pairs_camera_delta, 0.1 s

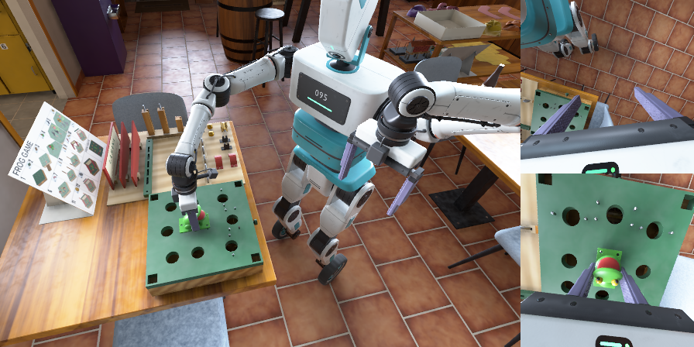R -220 154 972, -1 68 73, 23 71 -66, 54. L 253 41 685, -2 69 73, 65 56 -51, 128. Base. Camera 939, 2 -69 -73

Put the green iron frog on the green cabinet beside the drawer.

R: position x=+0 y=+1 z=+1 rotation rx=+0.0 ry=+0.1 rz=+0.0 grip=-10 | L: position x=+0 y=+0 z=+0 | base forward=+0 left=+0 turn_left=+0.0
